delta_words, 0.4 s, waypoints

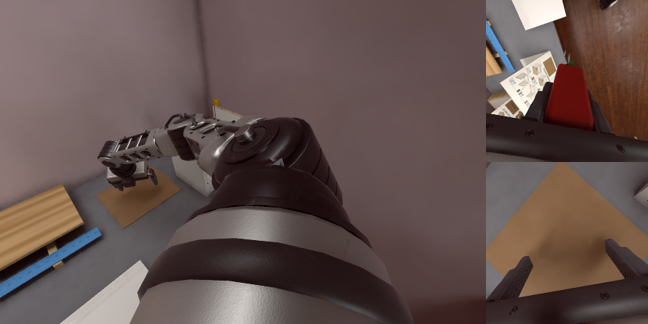R -381 540 538, -10 93 36, 97 1 26, 108. L -336 119 -96, -16 99 -5, 34 0 -94, 42. Base. Head -80 39. Camera 1350, 0 63 78, 100 0 0

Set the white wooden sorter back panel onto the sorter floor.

R down 4 tipaway 1 L right 1 up 1 close 10 B500500500 E500500
